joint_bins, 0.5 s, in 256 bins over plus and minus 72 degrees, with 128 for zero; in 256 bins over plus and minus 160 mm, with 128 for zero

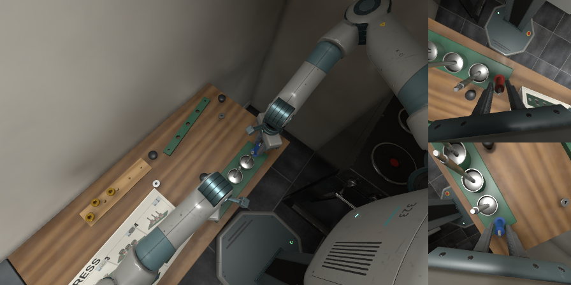R joints 89 40 -126 128 -115 63 -143, 423 -197 76, 0 1 -100, 85 -53 -1, 35. L joints 49 32 -79 129 -124 102 130, 390 102 77, -1 0 -100, -64 77 0, 35. Torso joints 894. Base. Camera 333 211 876, 26 -33 -91, -70 -72 6

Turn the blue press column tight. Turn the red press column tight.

128 128 128 128 128 129 128 0 128 128 128 128 128 128 128 0 128 128 128 128
